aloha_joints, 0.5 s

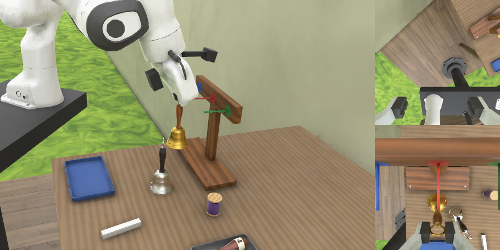R joints 8 26 24 105 -14 31 4, 669 -3 188, 28 20 -94, 58 -81 0, 19. L joints 4 -2 0 104 0 79 4, 608 323 392, 0 0 -100, 0 -100 0, 80. Camera 844 -726 486, -18 88 -44, 97 24 7
[0.072, -0.043, -0.004, 1.807, 0.000, 1.377, 0.067, 1.00, 0.135, 0.447, 0.423, 1.837, -0.252, 0.549, 0.061, 0.24]

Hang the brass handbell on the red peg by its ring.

[0.072, -0.042, -0.004, 1.807, 0.000, 1.377, 0.068, 1.00, 0.169, 0.526, 0.406, 1.712, -0.269, 0.605, 0.067, 0.00]
